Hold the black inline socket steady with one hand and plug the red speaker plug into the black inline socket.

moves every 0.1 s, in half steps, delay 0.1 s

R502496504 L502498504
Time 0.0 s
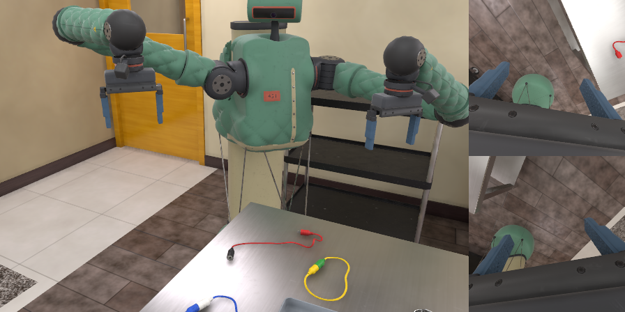C522 R435569473499600500405499470110e365517579 L592583475500600500405500470110e674580556

R513506496497502499500 L490502498501494502500e489494492
R530520480493506499500 L476512492503486505500e485482487
R548536467488510499500 L461524484505478506500e478472482
R563548455484514499500 L449534478508472507500e471466478
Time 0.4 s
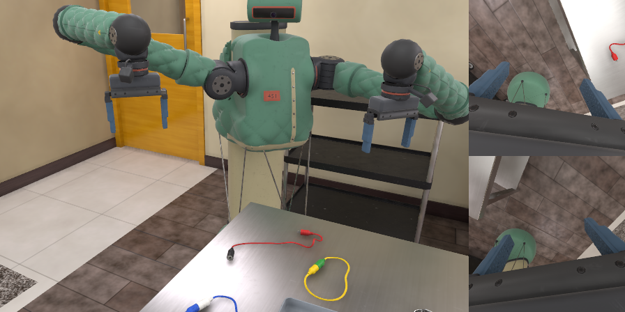C522 R441574468500600496403499474110e368514575 L587587473497600503408499461110e672576555

R569554450481516498500 L441536476509468509500e469460478
R573554450481514498460 L439536477507466510460e466462477
R575554449480514496460 L439536477507466510460e461484475
R575552449479516497460 L438534475508466512460e454510469
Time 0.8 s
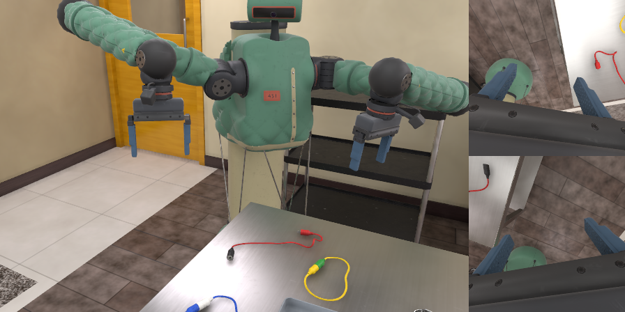C522 R457586457500599483401497485110e378506564 L574595467490599508421497439070e666568550

R573556450479516497500 L440538474508466512462
R573554448481514498500 L438536475507468510500
R571550449481514498460 L441532476507468510500
R573552448480516496460 L438536475507466510500
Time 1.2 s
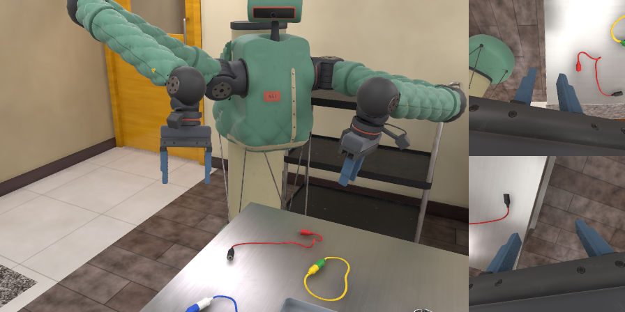C522 R472599445497595470400496497066e393501550 L560604460480597511439496421032e657574545

R572554451480514496465 L439538477507468510500e448532477
R568558453481514498500e585510420 L439542477507468510500
R560560459483512497500e561540421 L446544476507470510500
R549558464486510498500e549548429 L449548478506472508500
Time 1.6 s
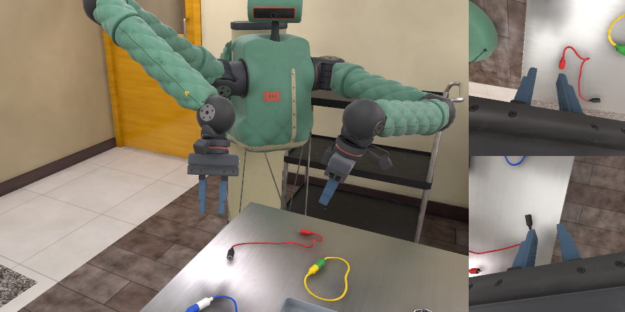C522 R487613434495591458400498508031e408502536 L547614454471595511459498409032e648580541

R536548473488508499500 L458546483505478506500
R530536483490506498500 L471536490503484505500
R521520489 L484522495500490504500
R513510496496502500500 L492512497499494503500
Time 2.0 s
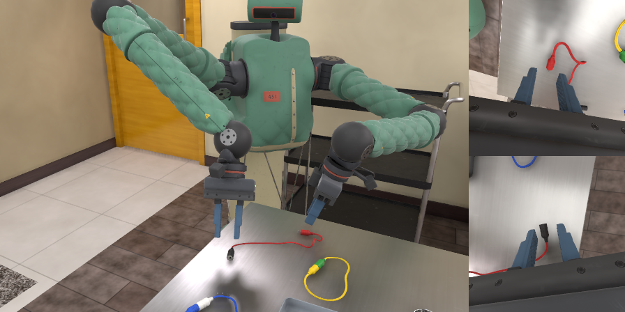C522 R493622429494588453401500513031e415505529 L540623451466593510472500404032e643586540

R506504499 L496504500500496500500
hold
hold
hold
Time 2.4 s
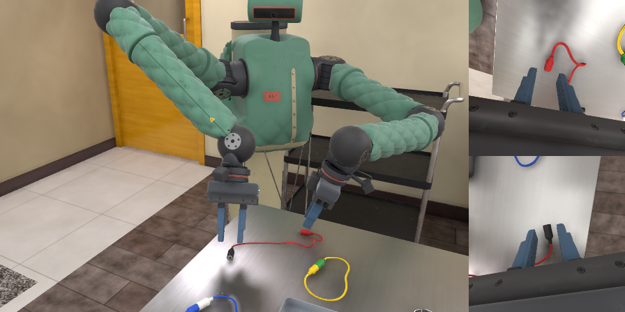C522 R494623429494588452401500513031e417506528 L540623451466593509474500404032e642587540

hold
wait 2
R502492504 L502494504
hold
L502494504
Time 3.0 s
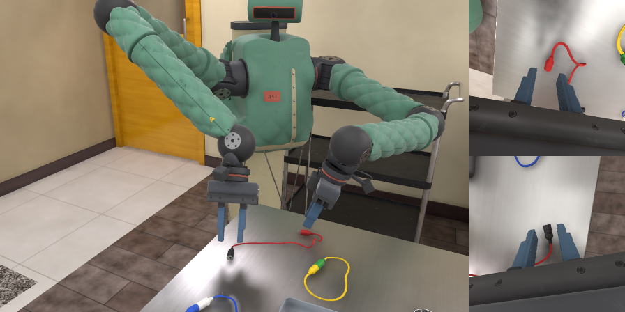C522 R494623429494588452401500513031e416505528 L540623451466593509474500404032e643587540

hold
hold
R501508502500500500493 L501510502500500500490
R501522502 L498524501
R500530500498498501500 L498530501
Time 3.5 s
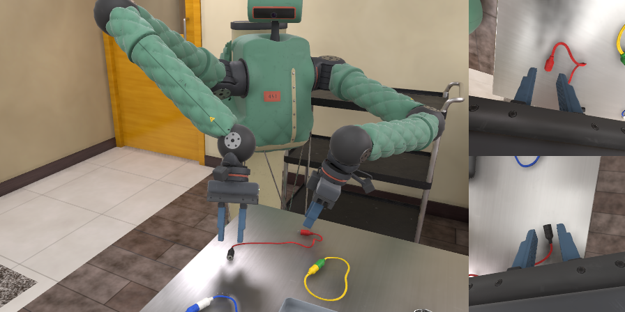C522 R494624429494588452401500513030e417507527 L540625451466593509474500404031e642588540

R500526500 L501526502
R500518504 L501520502
R502510504 L501510502
R502504504 L502504504
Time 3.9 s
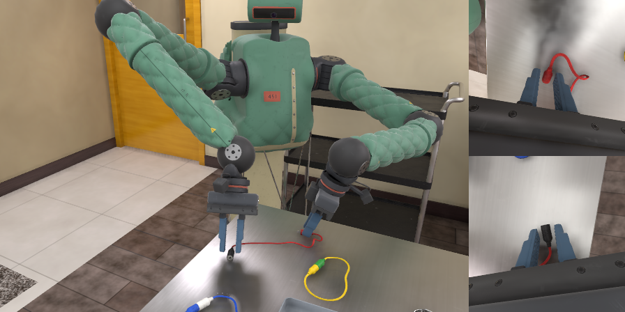C522 R494630429494587452401500512024e418509525 L539631451466593510474500404022e642591540

R501502502 L502502504
hold
hold
R500496504500500500476 L501498502500500500478
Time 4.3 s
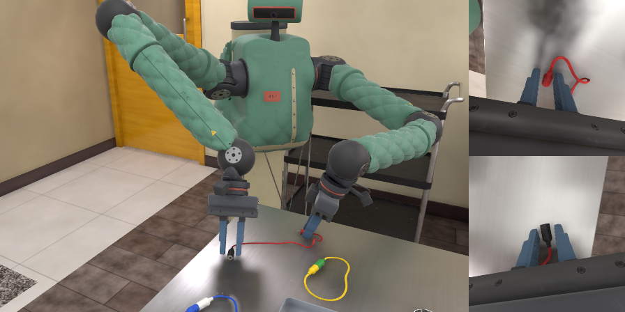C522 R494631429494587451401500512024e418509525 L540632451466593510474500404022e642592540

hold
R501496502
hold
hold
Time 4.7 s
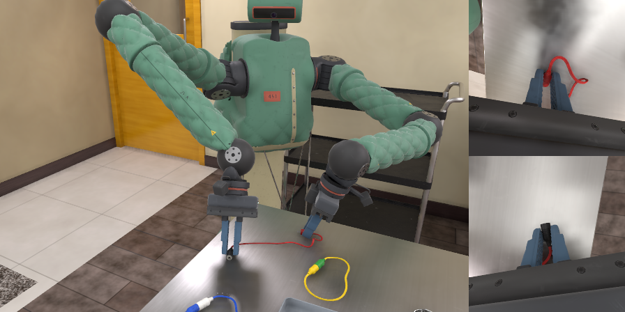C522 R494631429494587452401500512014e418509525 L540632451466593510474500404012e642592540

hold
R505472506501496497500 L497472499497504504500
R512450510502490495500 L494450492492510506500e484480490
R521450514503480492500 L488452484487516509500
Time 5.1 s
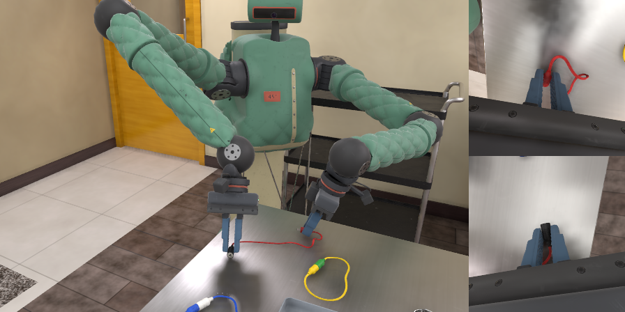C522 R495627429497588452400502509014e415508527 L539627449464593508470497405012e642589540

R527464518503472487500 L481466476484522512500
R532482520504468485500 L479482472482526513500
R532490520504468485500 L480488470480526514500
R532490520505468487500 L481490471480524514500
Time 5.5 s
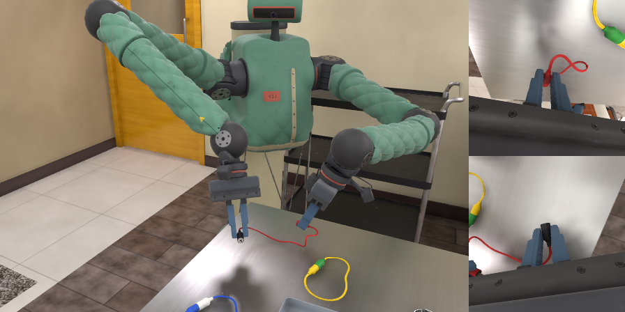C522 R501622433517588456402512487014e407511531 L535622443456590504454482413012e638590539

R531486522505470487500 L482486473480524514500
R531486522504470485500 L480486474480526514500
R529488523502468486500 L480488474480526514500
R529488522502468486500 L479488475480524514500
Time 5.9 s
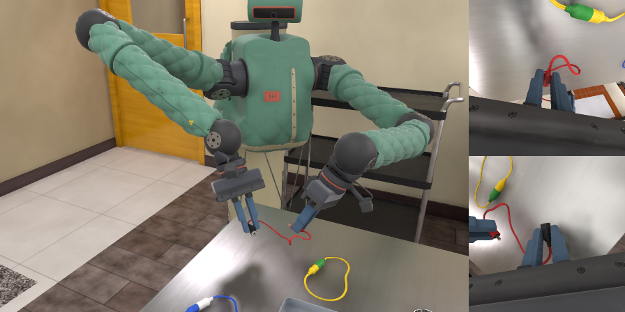C522 R508620437535587465409522464014e399519532 L530620437447585501441464427012e633593538

R529488522505470487500 L480488474480524514500
R526488521505472487500 L484488477484522512500
R523488520503476487500e494540487 L487490482485520510500
R519490515502482490500e505522487 L489490487488514508500
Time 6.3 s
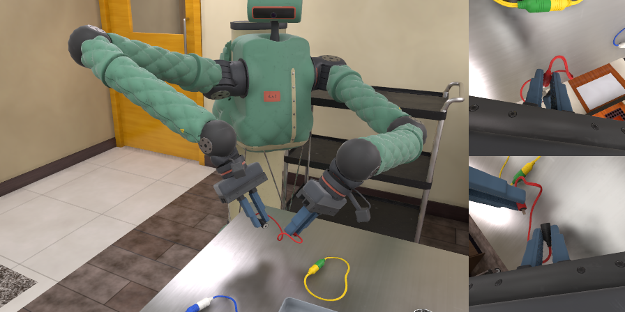C522 R513618441550583476421532447014e394528532 L526619431440580500434450444012e628595536

R515490513502486495500e509514487 L494492492492510506500
R509494509e511514486 L493494499
L495496507498502501500
L496496509498500501500
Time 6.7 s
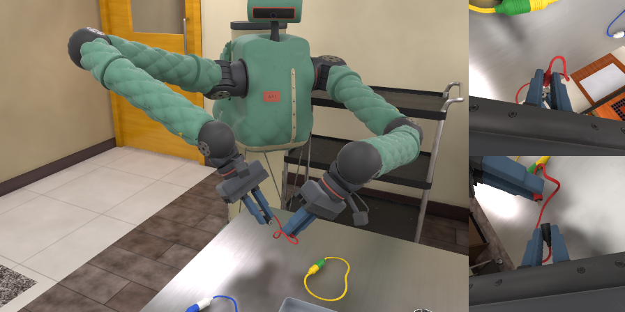C522 R515617443553582480425534443014e394529532 L524618430438578500433446449012e626595536

L497496508
L497494508
L498496505
L500496504
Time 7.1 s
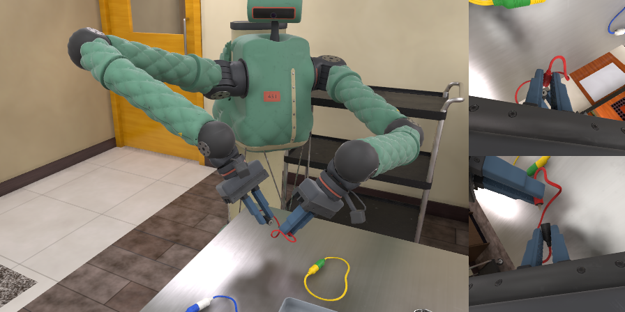C522 R515617443553582480425534443014e394529532 L523618431437578499433446449012e627596536

hold
hold
hold
L493494508496500502500
L487492513494500501500e493500499
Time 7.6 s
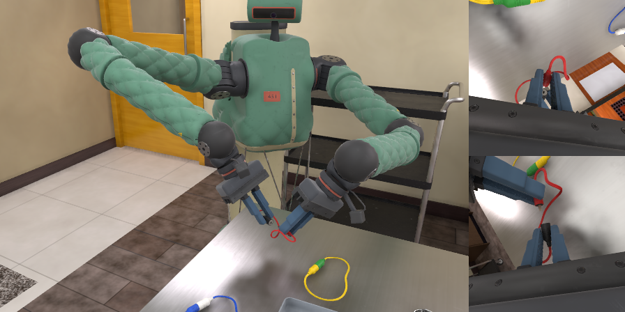C522 R515618443553582480425534443014e394529532 L523618432437578499433445449012e627596537

L488494512494500501500
L494494510495500503500
hold
L500496504
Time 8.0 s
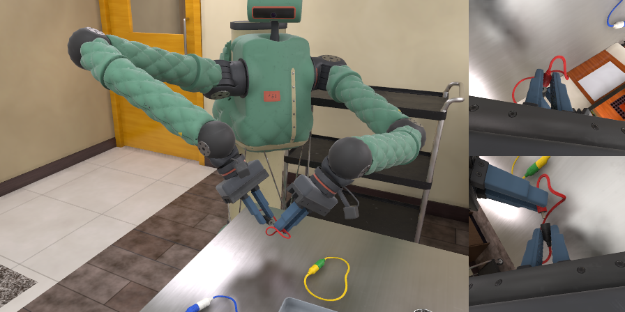C522 R515617443553582480425534443014e394529532 L521618433436577496434443451012e629597537

hold
hold
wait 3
L500496504
L498496505
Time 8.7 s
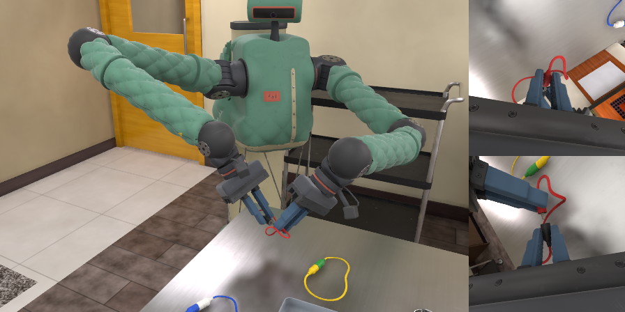C522 R515617443553582480425534443014e394529532 L520617434436577496434443451012e629597537

L498496505
L498496505498502501500
hold
L500496504
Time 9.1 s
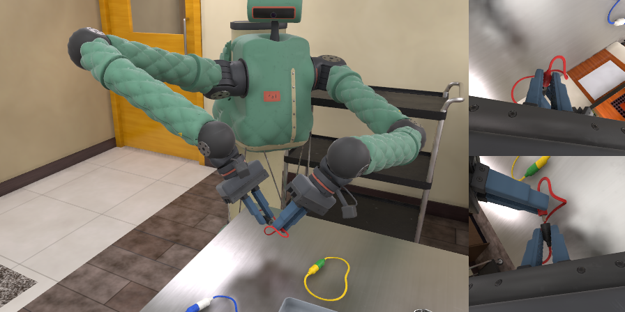C522 R515617443553582480425534443014e394529532 L520617434436577496434442452012e629597537

L499496507
hold
L498496505
L498496505
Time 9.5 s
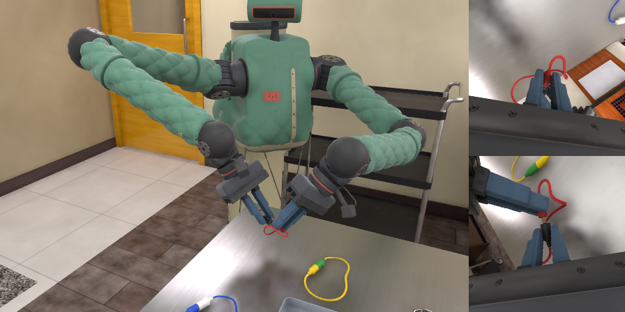C522 R515617443553582480425534443014e394529532 L520617435436577496434442452012e629597537

L497496508
L497496508
L497496508
L497496508
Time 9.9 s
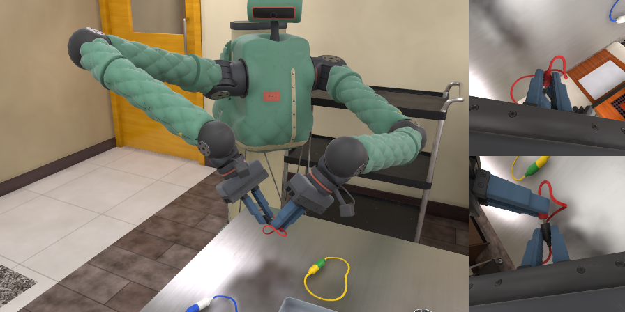C522 R515617443553582480425534443014e394529532 L519617435436577496434442452012e630598537

hold
hold
L498496505
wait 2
L496496509
L491496513
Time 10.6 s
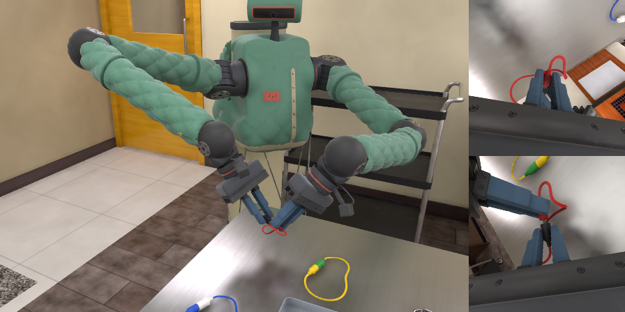C522 R515618443553583481425534443014e394529532 L519617436436577495434442452012e630598538

L490496516
L487496520
L487496520
L486496521
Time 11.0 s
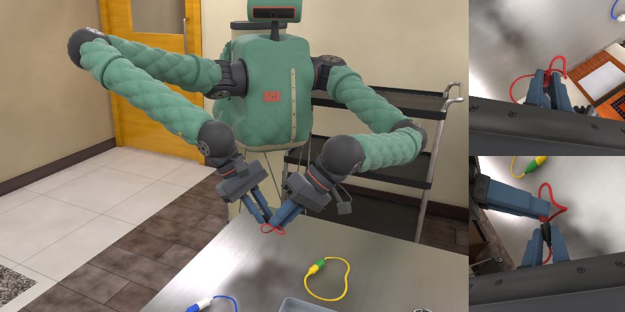C522 R515618444553583482426534443014e394529532 L518618437437577494434442452012e631598538

hold
hold
L494496510
L498496505
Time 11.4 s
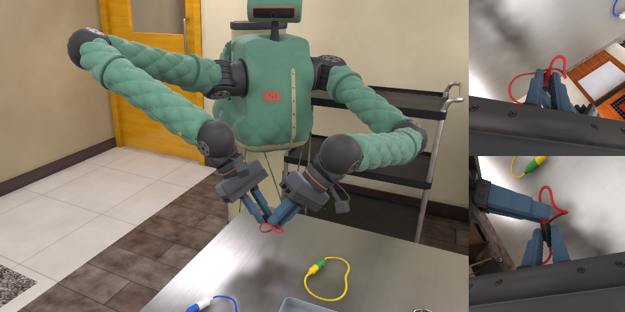C522 R515618443553583481426535443014e394529532 L517617438436577495434442452012e631598538

L500496500
L503498496
L504498496
L507496496
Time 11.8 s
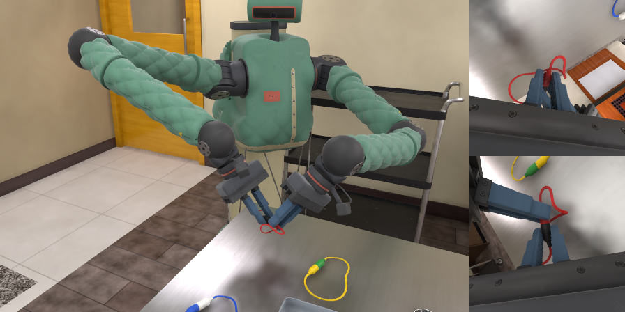C522 R515618442553582480425534443014e394529532 L518617437436577496434442452012e629598538

hold
L506496499
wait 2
L503496501
L500496504500498500523
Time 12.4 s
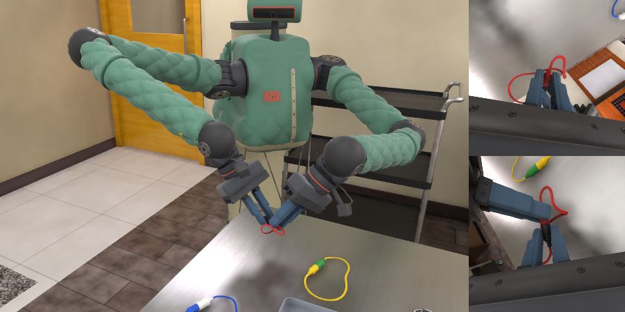C522 R515618442553582480425534443014e394529532 L518617436436576497434442452012e629598538

hold
hold
hold
L504494503
L513482505
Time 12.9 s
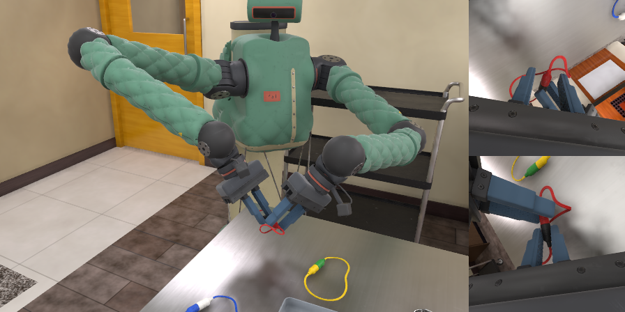C522 R515617443553582480425534443014e394529532 L518617437436576496434442452035e630598538

L527464505
L543442501e512470496
R502496504498500501500 L554428496
R502504504494500505500 L556418488
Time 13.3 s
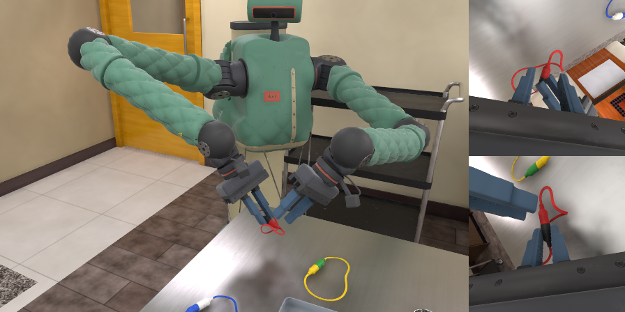C522 R515618443553582480425534443014e394529532 L525609436436576496434442452035e635593538

R501512502490500512500 L549420482
R501518502487500520500 L543430483
R501522502485500523500 L537442484
R501524502483502524500 L528458488
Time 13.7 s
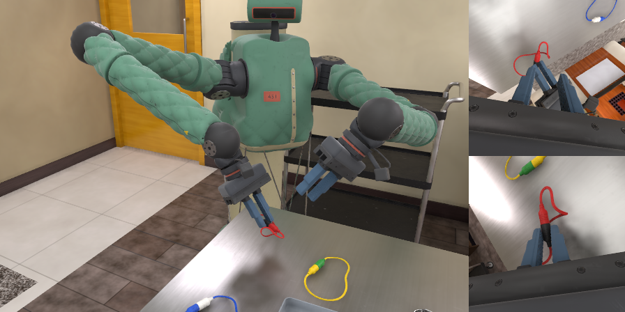C522 R515621442545586473423522440014e401520530 L535593432436576496434442452035e637584537

R499524503483502524500 L519468493
R500524504486500521500 L509480500
R499526503489500514500
R501520502495500507500
